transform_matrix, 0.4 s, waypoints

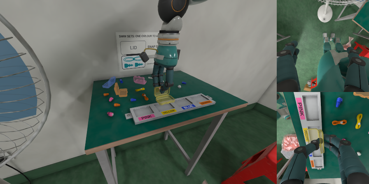R 339 -350 71, 1 0 -100, 90 -44 1, 0, tips 0 -8 145, 12 7 147, -12 7 147. L 259 170 317, 0 0 -100, 0 -100 0, 126, tips 0 75 145, 12 -74 147, -12 -74 147. Base. Head -45 31. Camera 171 -64 248, 61 -61 -51, -71 -71 0
right matrix: 0.439 0.899 0.005 0.339 0.899 -0.439 -0.003 -0.350 -0.001 0.006 -1.000 0.071; gripper: 0.000; thumb: 0.000 -0.008 0.145; index: 0.012 0.007 0.147; middle: -0.012 0.007 0.147
left matrix: 1.000 0.004 -0.004 0.259 0.004 -1.000 -0.001 0.170 -0.004 0.001 -1.000 0.317; gripper: 0.126; thumb: 0.000 0.075 0.145; index: 0.012 -0.074 0.147; middle: -0.012 -0.074 0.147
base: 0.000 0.000 0.000
head: -0.786 0.540

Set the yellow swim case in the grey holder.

right matrix: 0.439 0.899 -0.001 0.340 0.899 -0.439 0.003 -0.351 0.002 -0.002 -1.000 0.049; thumb: 0.000 -0.001 0.142; index: 0.012 0.001 0.144; middle: -0.012 0.002 0.144
left matrix: 1.000 0.004 -0.004 0.259 0.004 -1.000 -0.001 0.169 -0.004 0.001 -1.000 0.317
